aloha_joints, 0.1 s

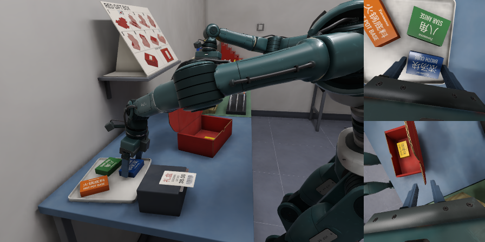R joints 78 26 -62 71 88 -95 -52, 560 -112 225, -3 34 -94, 100 8 -1, 32. L joints 79 43 -104 66 80 -57 47, 591 351 24, 23 8 -97, 30 -95 -1, 88. Torso joints 419. Base. Camera 67 802 453, 53 -76 -38, -83 -55 -4
[1.378, 0.758, -1.819, 1.160, 1.395, -0.994, 0.815, 0.80, 1.353, 0.461, -1.091, 1.241, 1.539, -1.657, -0.908, 0.29, 0.419, 0.000, 0.000, 0.000]

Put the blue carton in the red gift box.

[1.378, 0.758, -1.819, 1.160, 1.395, -0.994, 0.815, 0.77, 1.353, 0.461, -1.090, 1.241, 1.539, -1.657, -0.908, 0.29, 0.419, 0.000, 0.000, 0.000]
